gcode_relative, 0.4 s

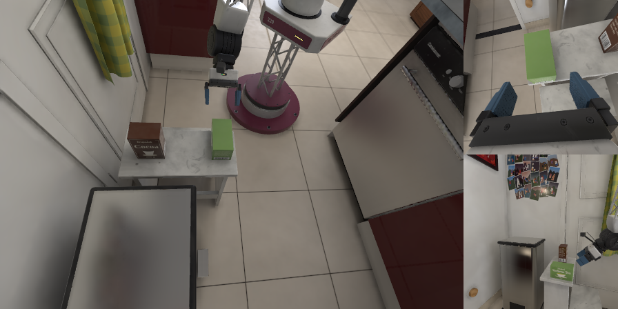R 689 113 626, 54 53 -65, 71 -71 0, 94. Camera 1107 407 1179, -45 -21 -87, -64 75 15

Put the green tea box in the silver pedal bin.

G91 G1 X0.0 Y3.1 Z-5.3
